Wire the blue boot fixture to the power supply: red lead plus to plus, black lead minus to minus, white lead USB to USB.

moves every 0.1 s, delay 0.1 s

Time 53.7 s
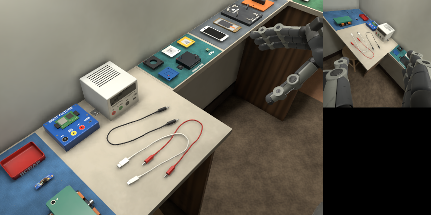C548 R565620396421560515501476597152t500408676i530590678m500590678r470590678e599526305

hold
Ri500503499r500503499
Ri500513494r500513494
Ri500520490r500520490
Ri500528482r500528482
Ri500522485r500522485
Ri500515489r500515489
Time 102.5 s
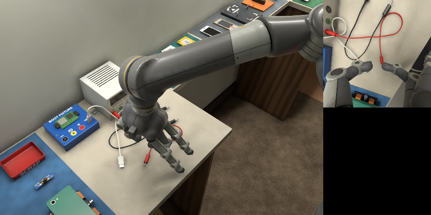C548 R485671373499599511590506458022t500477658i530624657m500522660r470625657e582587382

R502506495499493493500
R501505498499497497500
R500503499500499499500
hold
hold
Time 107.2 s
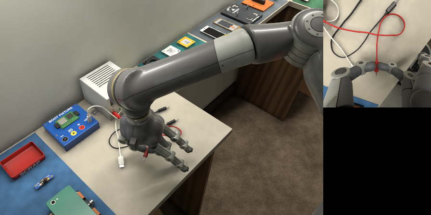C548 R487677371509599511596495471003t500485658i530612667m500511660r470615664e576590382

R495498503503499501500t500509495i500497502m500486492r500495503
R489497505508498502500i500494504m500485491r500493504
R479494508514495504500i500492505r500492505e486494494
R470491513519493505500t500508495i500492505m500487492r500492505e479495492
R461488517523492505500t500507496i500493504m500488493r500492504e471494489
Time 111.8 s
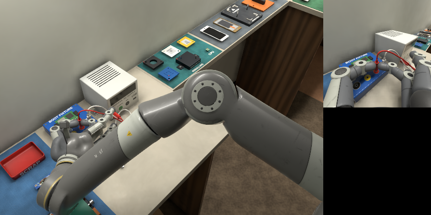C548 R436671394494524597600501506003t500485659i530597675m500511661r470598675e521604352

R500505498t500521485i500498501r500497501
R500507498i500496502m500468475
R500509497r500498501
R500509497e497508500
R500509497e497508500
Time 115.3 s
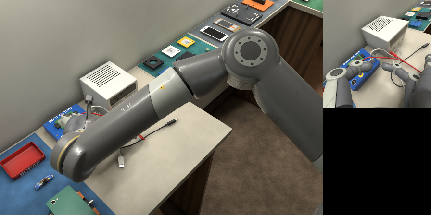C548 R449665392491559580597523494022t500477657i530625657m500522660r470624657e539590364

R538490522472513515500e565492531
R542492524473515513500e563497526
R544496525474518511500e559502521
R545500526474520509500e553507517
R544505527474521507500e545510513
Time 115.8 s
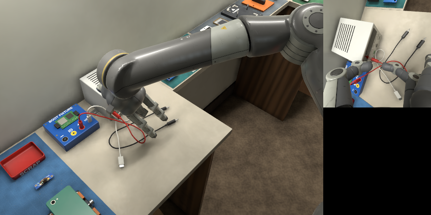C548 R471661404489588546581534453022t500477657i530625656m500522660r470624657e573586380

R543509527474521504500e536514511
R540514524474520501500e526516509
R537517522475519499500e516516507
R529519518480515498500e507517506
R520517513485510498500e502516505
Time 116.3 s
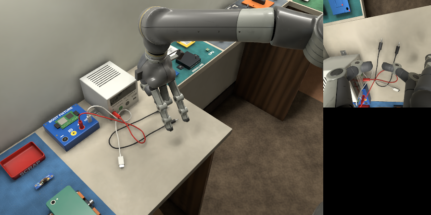C548 R493668416495600504555506417022t500477657i530625656m500522660r470624657e591593385

R511513507491506498500e498510503
R505509503496503499500e498506502
Re499503501
R500501500
R500500500
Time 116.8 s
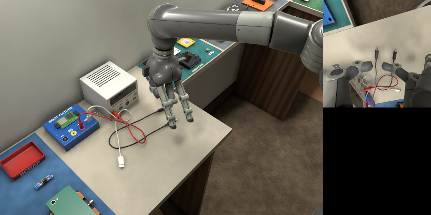C548 R497673418496600492548495413022t500477657i530625656m500522660r470624657e591598387

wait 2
R500505500
R500511500
R500518500499501499500
R500523499
R499522499500501500500e501514503
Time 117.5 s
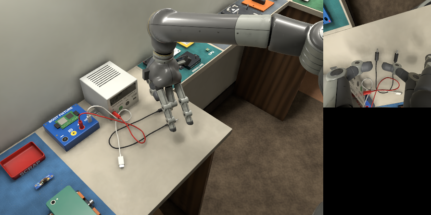C548 R497677418496600492548495413022t500477657i530625656m500522660r470624657e591600387

R500517500
R500510500
R500505500
hold
hold
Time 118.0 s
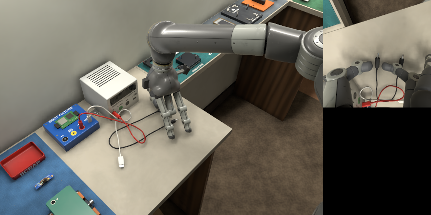C548 R497686418497600492547495412022t500477657i530625656m500522660r470624657e591605388

Rt500504501m500496500
Rt500505501m500495500
hold
Rt500504500m500495500
Rt500503500m500495500
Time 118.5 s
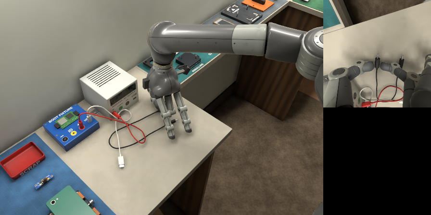C548 R497686418496600492547495412013t500481658i530625656m500518660r470624657e591605388

Rt500503500m500495500
Rt500503500m500495500
Rt500503500m500495500
Rt500499500m500499499
Rt500501499i500497503m500496498r500498503
Ri500493506m500496497r500495504
Rt500503499i500493506m500495498r500493506
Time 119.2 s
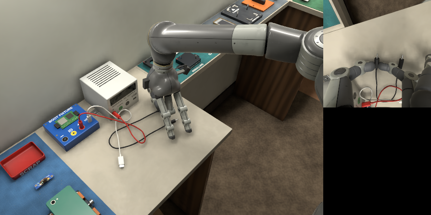C548 R497686418497600492547495412006t500483658i530625657m500512660r470624657e591605388

Ri500492506r500492506
Ri500492506r500493505
Ri500492506r500493505
hold
R500500500i500499501r500498502
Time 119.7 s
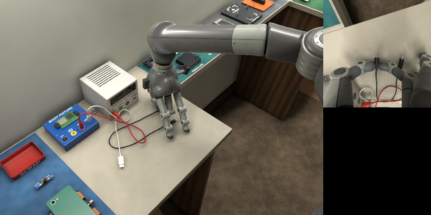C548 R497686418497600492547495412005t500483658i530614666m500512660r470614665e591605388

R500498500i500501499r500502499
R499495500i500502498m500495498r500503498
R500491500t500503499i500503498r500503498
R500486500t500504499m500495498
R500483500t500504498i500501500m500494497
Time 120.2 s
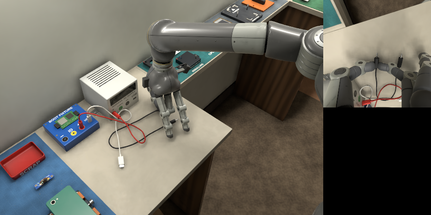C548 R497684418497600492547494412003t500484658i530615665m500511660r470614665e591603388

R500485500t500505498i500499501m500493496
R500489500i500500499m500492496r500499501
Rt500506497i500502498m500491495r500498501e501501500
Ri500500499m500490495r500497502
Ri500496502m500489494
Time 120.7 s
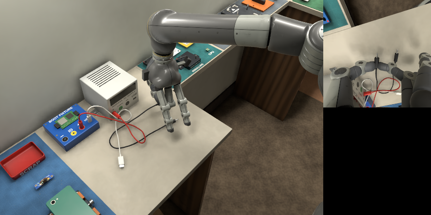C548 R497677418497600492547495412003t500485658i530616664m500511660r470615665e591600387

Rt500507496i500495504r500498501
Ri500496503m500488493r500498502
hold
R500499500t500508495i500497502m500486492r500497502
R499497499502497502500t500509495i500496503r500498501
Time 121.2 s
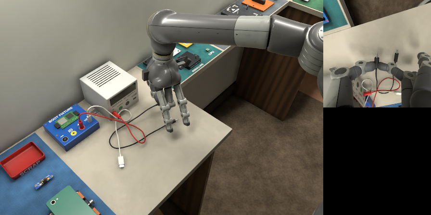C548 R497677418497600492547495412003t500485658i530612667m500511660r470612667e591600387

R498494498505493503500i500493504m500485491r500497502
R497491497509488505500i500492505r500494504
R495488496513482506500t500508496i500492504m500487493r500492505
R494487495516476506500t500507496i500492504m500488493e522502500
R493487494518472506500i500493503m500489494e522507501
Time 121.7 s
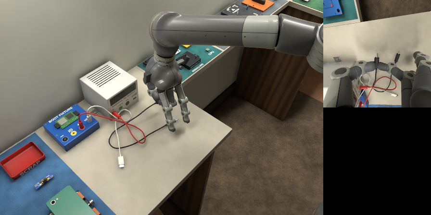C548 R495674417490599504562509422002t500485658i530603672m500511660r470605671e597599387

R491490494518471504500t500506497i500494503m500490494r500497502e516511502
R491492494516470501500r500497501e510511502
R490495494514469497500m500491495e505511502
R490498495512468495500t500505497e498514503
R490501495509467493500r500497501e494514503
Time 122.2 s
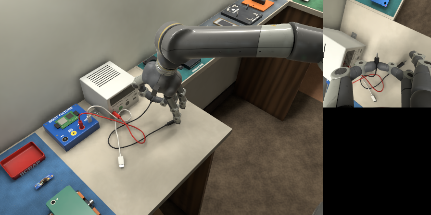C548 R490668414477594525592529474002t500485658i530595676m500511660r470599675e604604388

R489503496506467491500r500496502e489514503
R489507496505468490500r500496502e485515503
R489510495503468490500e484514502
R489513496502468490500e481516502
R489516498502470490500e479519502
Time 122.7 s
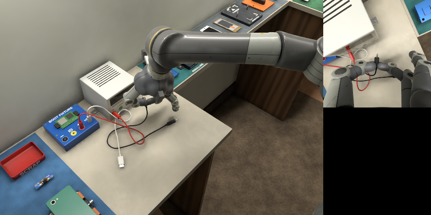C548 R484671412478595522592513537002t500485658i530595676m500511661r470595676e598612389

R489518500502476492500
R490518502501482494500
R491515504501490497500
R492510505501496499500
R495506504
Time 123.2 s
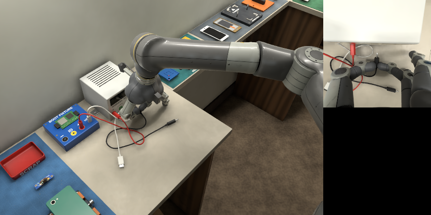C548 R479679412484597516571500571002t500485658i530595676m500511661r470595676e588620390

R497504503
hold
hold
hold
R500502501
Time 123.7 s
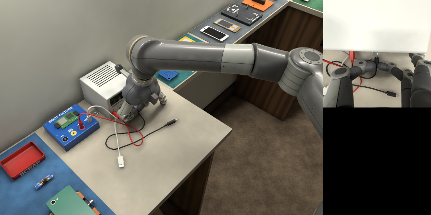C548 R477681413485597517570498572002t500485658i530595676m500511661r470597675e585620389

R499502501499499502500
R498502502
R497502503499499502500
R496502504499498502500
R496501505499498503500
R496501504
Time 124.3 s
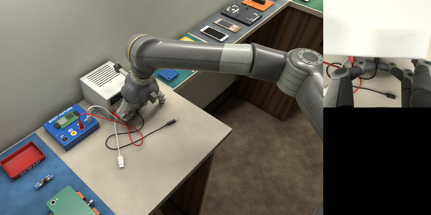C548 R476681414484597516569499573002t500485658i530595676m500511661r470598675e585620389

R496501504
R497501503
R498501502
hold
hold
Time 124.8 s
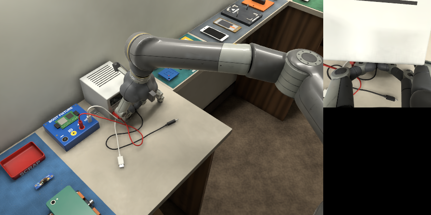C548 R475681415483597516568500573002t500485658i530595676m500511661r470598675e584621389

R499500502
R499498502500500503500
R499497502501500504500
R499496501502500505500
R499496500502500504500
R500496500502500503500
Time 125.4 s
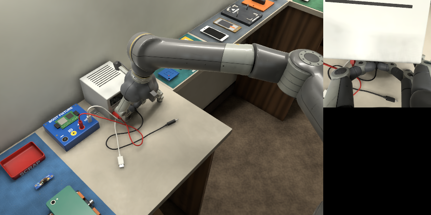C548 R474680416480596518568500573003t500484658i530595676m500511661r470597675e586621390

hold
hold
hold
Rt500507496i500502499m500488493r500502499
Rt500513492i500505497m500479486r500505497
R499498501t500520487i500505498m500470476r500504498
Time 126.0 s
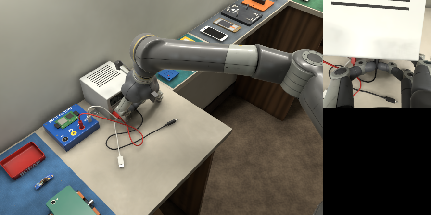C548 R474680416477595520568501573003t500484658i530596676m500511661r470596676e588622390

R498498502t500520486i500501500m500469475r500501499
R497498503t500521486i500498501m500468475r500498501
R496499504i500496502r500497502e496503500
R496498504i500497501r500497501e496503500
R495498505e497502499
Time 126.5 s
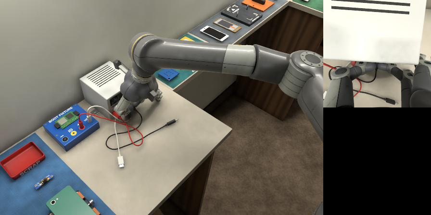C548 R473680417477595520568501573002t500485659i530597675m500511661r470597675e586622390

R494498507
R494498507
R495499506
R494499506
hold
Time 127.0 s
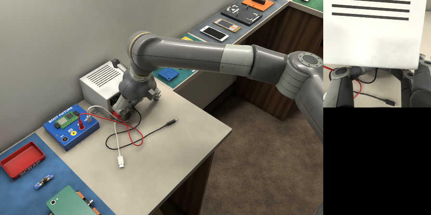C548 R472680418478596519568501574002t500485659i530595676m500511661r470595676e585622389

R495499506
R497499505
R499499503
R500499501
R501499499t500516490i500499500m500474482
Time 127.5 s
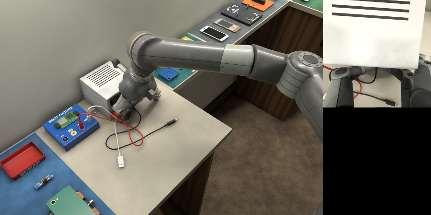C548 R472680418477595520568501573002t500485659i530595676m500511662r470595676e585622389

R501499499t500506497i500499500m500490495
Rt500499500i500501500m500501500
Rt500498500i500501500m500502500
R501500500t500496500m500504500
Rt500495500m500505500
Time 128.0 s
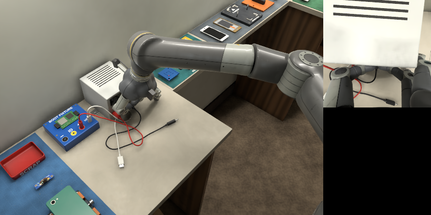C548 R472679417477595520568501573004t500484659i530596676m500512662r470595676e586622390

Rt500491499i500514493m500509499r500513493
Rt500494499i500519489m500506499r500520489
Rt500497499i500519488m500504499
Ri500515489m500501499r500517488
Rt500501500i500512491r500511492
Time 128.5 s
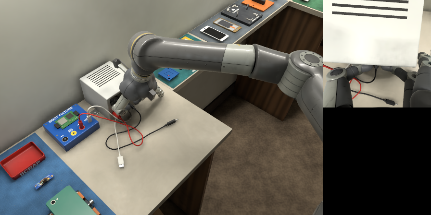C548 R473679418477595520568501573020t500477658i530612667m500520661r470611667e586622390

Rr500509493
Ri500505496r500505496
Rr500503498
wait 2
R501498499t500499500m500501500
R503495497
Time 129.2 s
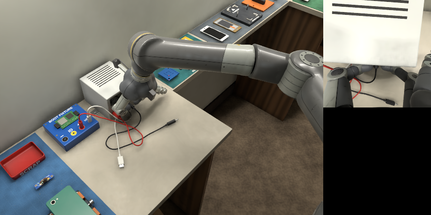C548 R473679417477595520568501573019t500478658i530624657m500520660r470625657e586622390

R506490495500499500500
R510486492500498500500e509495501
R516481488502494499500e516492501
R522478484504489498500e521489501
R528478481506483496500e528489500
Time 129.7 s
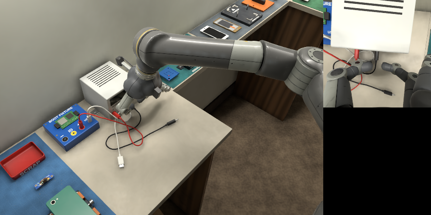C548 R477673414476595520565500576021t500477658i530624657m500521660r470625657e591619390

R532480480507478495500e531491499
R532484481508474493500e531495498
R531487484509472492500e526500498
R527493487507470491500e521505498
R523497491505470490500e517504498
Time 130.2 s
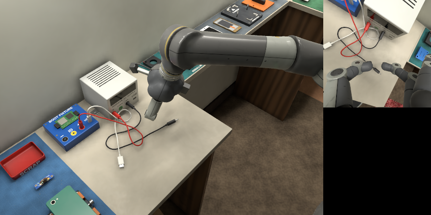C548 R494663404476594525527482595021t500477658i530624657m500521660r470625657e607616389

R519503495502471489500e507507499
R515507498498471488500
R510513503494473488500
R506516506493475488500e485509503
R502518506493480490500e485513502
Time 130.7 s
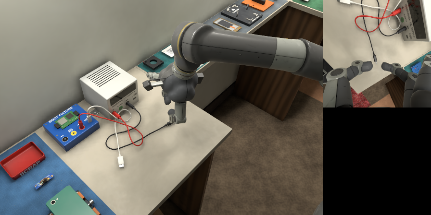C548 R503665401483598514469482593021t500477658i530625657m500521660r470625657e611620389

R500517505494486493500
R500513504496493496500
R500509502498497498500
hold
hold
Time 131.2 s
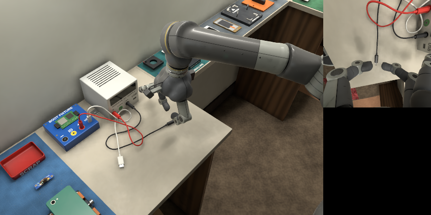C548 R504673403493600501447495584021t500477658i530625657m500521660r470625657e605625390

hold
R500500500
R500501500
R500505500
R499510500
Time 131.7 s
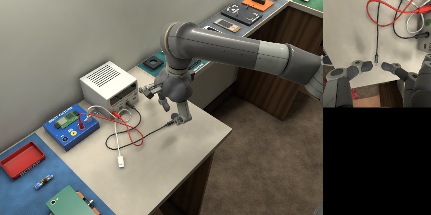C548 R504674403493600501446495584021t500477658i530625657m500521660r470625657e605625390

R499517500e501516499
R499523500500501501500e502522498
R499522500e502520498
R500516500
R500510499
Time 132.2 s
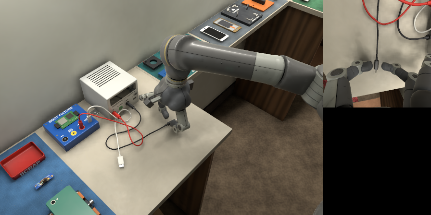C548 R504684404492600501447495585021t500477658i530625657m500521660r470625657e605633389

R500505500
R500502500
hold
Rt500504500m500496500
Rt500505500m500495500
Rm500495500
Rt500504501m500495500
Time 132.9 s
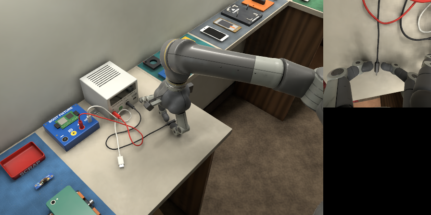C548 R504686403492600501447495585016t500479657i530625657m500519660r470625657e605635389

Rm500495500
Rt500503501m500495500
Rt500503500m500495500
Rt500501500m500499500
Rt500501499i500499500m500497498r500499501
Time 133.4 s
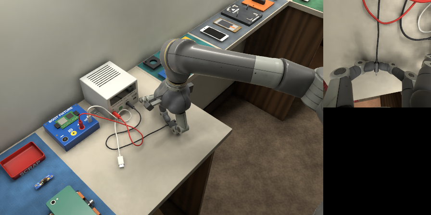C548 R504686403492600501447495585006t500483658i530625657m500513661r470625657e605635389

Rt500502498i500497503m500495496r500496503
Ri500495505m500495497r500494505
Rt500503499i500492506m500495498r500494505
Ri500493505r500492506
Rr500492506
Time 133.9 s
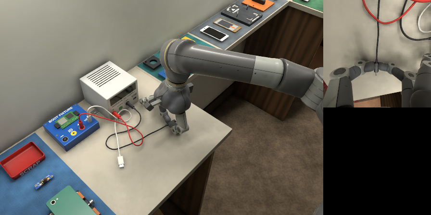C548 R504686403492600501447495585005t500483657i530622660m500512660r470620661e605635389

Rr500493505
Ri500505496r500495503
R500500500i500507495r500499501
R500498500i500508494r500501499
R500495500i500508494m500495498r500503498
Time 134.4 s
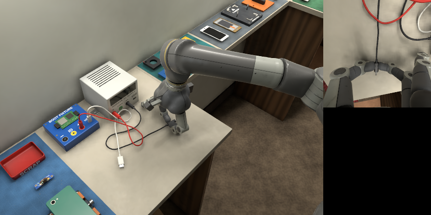C548 R504686403492600502447495585004t500483658i530613667m500511660r470613666e605635389

R500491500
R500486500t500504498m500495497
R500483500m500494497e499490501
R500485500t500505498m500493497
R500490500m500492496r500499501
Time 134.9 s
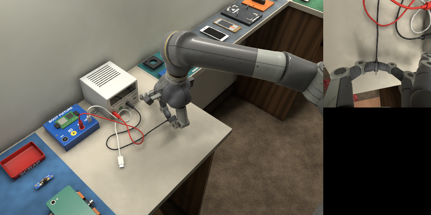C548 R504680403492600502447495585003t500484658i530619662m500511660r470615665e605630389

R500495500t500506497i500499500m500491495r500498501
Ri500499501m500490495
Rt500507496m500489494r500498502
Ri500496503r500498501
Rt500508496i500498501m500488493r500497502
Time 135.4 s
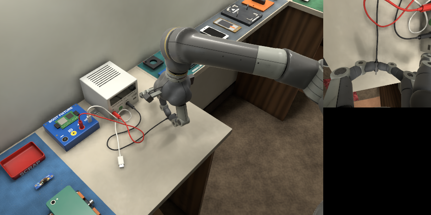C548 R504677403492600501447495585003t500484658i530619662m500510660r470614666e605628389

Ri500499501m500487493r500499500
R499499499i500497502m500486492r500498501
R498497497502503500500t500509495i500494504r500496502
R495493494504507501500i500495503m500485491r500493504
R489488489507513502500i500493504r500492505
